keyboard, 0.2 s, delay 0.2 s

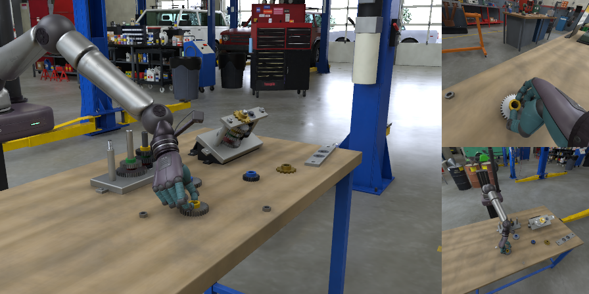R -60 387 890, 48 87 -8, -16 0 -99, 11, tips 17 27 106, 18 64 108, 7 43 72, -10 40 64, -21 39 58. Base. Camera 1256, 0 27 96, 100 0 0

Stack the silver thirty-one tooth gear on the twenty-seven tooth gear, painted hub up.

> a6 r18 w8 x11 middle 0 0 -2 ring 0 0 -2 little 0 0 -2
